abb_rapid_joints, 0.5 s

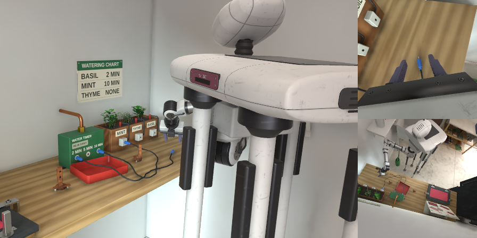R joints 56 107 -96 115 -116 78 95, 802 -56 73, 53 -29 -79, -48 -87 0, 56. Torso joints 599. Base. Camera -657 545 554, 89 -38 -23, -38 -92 5
MoveAbsJ [56.2,106.8,-96.0,115.5,-115.6,77.7,94.5], vmax, fine, tool0;
g_MoveTo 56.4;
Set_torso [598.8];
Set_base [0.0,0.0,0.0];

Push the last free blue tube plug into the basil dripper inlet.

MoveAbsJ [54.8,103.5,-100.4,115.5,-120.7,76.7,97.7], vmax, fine, tool0;
g_MoveTo 31.5;
Set_base [0.2,0.1,0.0];
